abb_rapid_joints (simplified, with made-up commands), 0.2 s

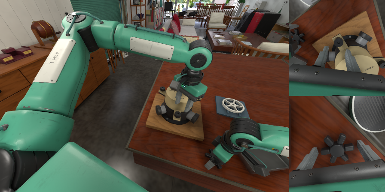R joints 100 40 -115 127 -95 71 24, 433 -148 34, 0 0 -100, -88 48 0, 100. L joints 114 26 -100 110 110 -83 -130, 489 48 220, 0 -1 -100, 52 86 -1, 42. Torso joints 568. Base. Camera 130 38 558, 66 34 -67, 46 -89 0
T_ROB_R: MoveAbsJ [100.1,40.3,-114.8,126.9,-94.9,70.7,24.3], v10, fine, tool0;
T_ROB_R: g_MoveTo 99.8;
T_ROB_L: MoveAbsJ [114.0,26.4,-100.5,110.4,110.2,-83.0,-130.3], v10, fine, tool0;
T_ROB_L: g_MoveTo 42.2;
Set_torso [568.0];
Set_base [0.0,0.0,0.0];

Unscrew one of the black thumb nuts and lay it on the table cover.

T_ROB_R: MoveAbsJ [100.4,40.5,-114.6,127.1,-94.6,70.8,24.2], v20, fine, tool0;
T_ROB_L: MoveAbsJ [114.0,26.5,-100.6,110.6,110.2,-82.9,-129.8], v10, fine, tool0;
Set_base [0.0,0.1,0.0];
